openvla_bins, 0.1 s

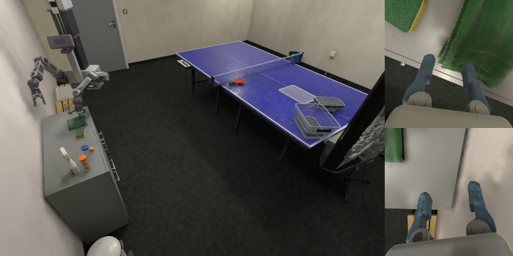R -1330 -210 1742, 1 92 40, -56 33 -75, 57. L -1026 -83 1844, -9 84 53, -66 -45 60, 43. Base. Camera 1227, 1 -76 -65

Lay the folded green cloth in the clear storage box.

129 124 126 128 140 121 203 127 127 129 129 118 122 219 128 128 128
